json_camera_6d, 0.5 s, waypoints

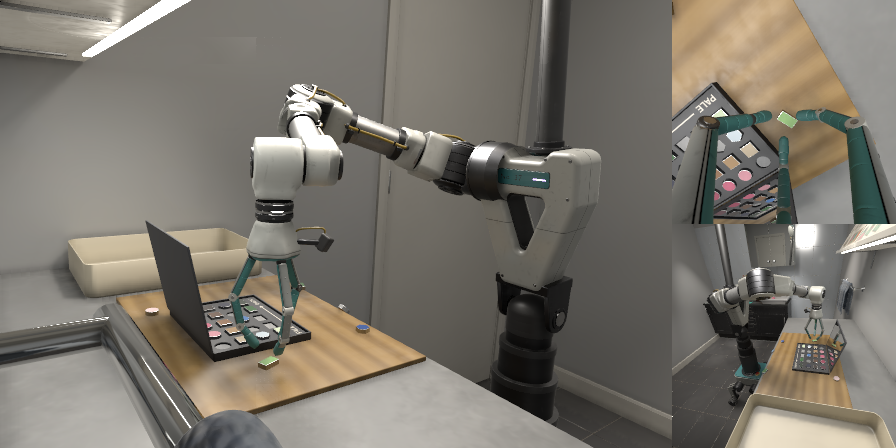R -105 192 806, -4 98 18, -52 13 -84, 40, tips 0 -27 200, 23 13 199, -23 13 200. Base. Camera 1228, 4 -98 -18
{"arm": {"position": [-0.105, 0.192, 0.806], "rotation": [0.851, 0.131, -0.509, -0.524, 0.130, -0.842], "gripper": 0.040, "thumb": [0.000, -0.027, 0.200], "index": [0.023, 0.013, 0.199], "middle": [-0.023, 0.013, 0.200]}, "base": [0.000, 0.000, 0.000]}

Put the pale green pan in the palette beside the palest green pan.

{"arm": {"position": [-0.105, 0.182, 0.803], "rotation": [0.830, 0.129, -0.543, -0.557, 0.120, -0.822], "gripper": 0.029, "thumb": [0.000, -0.020, 0.199], "index": [0.018, 0.010, 0.199], "middle": [-0.016, 0.010, 0.199]}, "base": [0.000, 0.000, 0.000]}
